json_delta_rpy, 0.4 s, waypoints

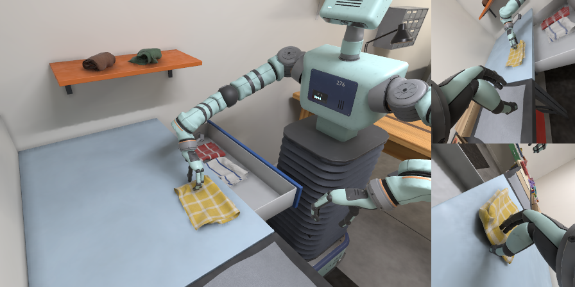R 641 -93 820, 20 4 -98, 6 100 5, 39, tips 12 14 105, 18 65 105, 4 65 105. L 513 317 952, 8 -11 -99, -61 78 -14, 43, tips 13 -11 104, 18 -68 105, 3 -67 105. Base. Camera 981 498 1414, -50 -68 -53, -82 57 3

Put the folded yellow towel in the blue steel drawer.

{"right": {"position": {"x": -0.1, "y": -0.2, "z": -8.5}, "grip": 0.49, "thumb": {"thumb_x": 0.1, "thumb_y": -0.3, "thumb_z": 0.0}, "index": {"index_x": 0.0, "index_y": 0.4, "index_z": 0.0}, "middle": {"middle_x": 0.0, "middle_y": -0.7, "middle_z": -0.1}}, "left": {"position": {"x": -0.1, "y": 0.1, "z": -0.1}, "thumb": {"thumb_x": 0.1, "thumb_y": -0.6, "thumb_z": 0.0}, "index": {"index_x": 0.0, "index_y": 0.5, "index_z": 0.0}, "middle": {"middle_x": 0.0, "middle_y": 0.6, "middle_z": 0.0}}, "base": {"forward": 0.0, "left": -0.1, "turn_left": 0.0}}
